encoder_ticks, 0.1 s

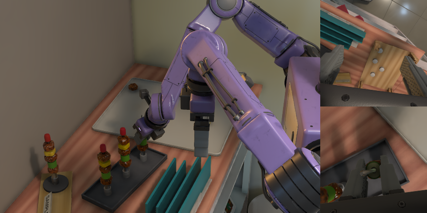R joints 130 14 28 108 -77 -62 -36, 541 -218 97, 39 -38 -84, -71 -71 0, 24. L joints 152 49 70 116 94 124 -159, 341 165 402, 0 0 -100, 0 100 0, 94. Torso joints 819. Base. Camera 314 1070 1089, 11 -82 -56, -99 -11 -3
3530,2208,2362,3282,1176,1344,1642,24,3775,2610,2843,3369,3116,3454,234,94,819,0,0,2048

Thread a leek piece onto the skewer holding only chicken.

3524,2210,2362,3277,1174,1343,1640,20,3774,2607,2842,3366,3116,3454,233,94,818,0,0,2048
